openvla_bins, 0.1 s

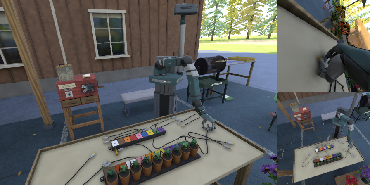R 558 310 1091, -14 99 3, 84 13 -52, 3, tips 18 33 106, 19 57 108, 6 44 70. Base. Camera 712, -5 -93 -37

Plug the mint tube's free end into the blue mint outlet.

128 128 129 136 141 126 0 128 128 128 128 128 128 128 128 127 128 128 128
